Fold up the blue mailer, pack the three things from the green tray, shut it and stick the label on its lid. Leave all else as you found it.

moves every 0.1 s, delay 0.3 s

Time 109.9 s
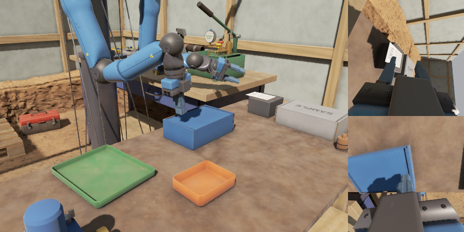C520 R506578468512599508430515430000e435548502 L579569562595532501530411466049e462553612

L519518497
L520512497
L515507498
L508504499
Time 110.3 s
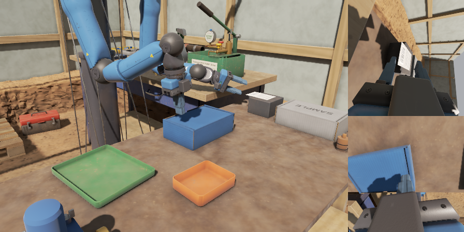C520 R506578468512599508430515430000e435548502 L583581562595532500531411466049e464554610

hold
hold
L500499500500500500497
hold
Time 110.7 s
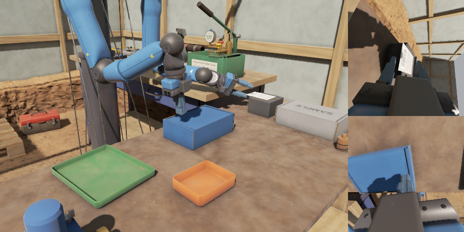C520 R506578468512599508430515430000e435548502 L590585561595533500531411466049e469555606

L500500500
hold
L499500500500500500497
hold
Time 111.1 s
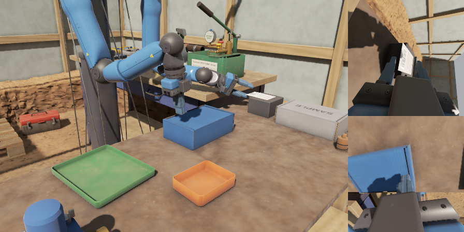C520 R506578468512599508430515430000e435548502 L590584561594533500531411466049e469555606

L500499500500500500497
hold
L500500500500500500497
L500500500
